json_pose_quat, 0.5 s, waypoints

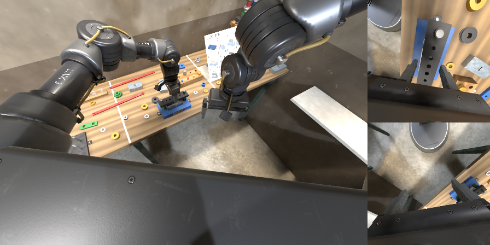R 375 -96 298, 0 0 -100, 0 100 0, 110. L 603 130 108, 0 0 -100, 83 56 0, 56. Base. Camera 115 8 699, 48 6 -88, 12 -99 0
{"right": {"position": [0.375, -0.096, 0.298], "rotation": [0.000, 0.000, -1.000, 0.000], "gripper": 0.110}, "left": {"position": [0.603, 0.130, 0.108], "rotation": [0.003, 0.467, 0.884, -0.001], "gripper": 0.056}, "base": [0.000, 0.000, 0.000]}

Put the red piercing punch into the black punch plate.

{"left": {"position": [0.603, 0.190, 0.158], "rotation": [0.002, 0.466, 0.885, -0.001]}}
